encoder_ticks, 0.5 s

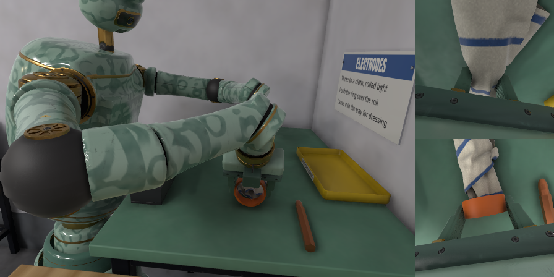R joints 96 62 -80 109 131 -82 -18, 511 -212 904, 5 52 -85, 99 -11 0, 66. L joints 97 11 -82 85 118 -98 8, 523 -52 878, -2 -26 -96, 99 -10 1, 34. Torso joints 208. Base. Camera 446 -752 1184, -5 95 -30, 100 6 3
3141,2759,1137,3283,3537,1114,1847,66,3157,2169,1115,3019,3392,931,2135,34,208,0,0,2048

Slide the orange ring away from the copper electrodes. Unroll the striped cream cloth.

3128,2796,1150,3238,3578,1079,1778,52,3189,2169,1114,3009,3428,903,2148,24,208,0,0,2048
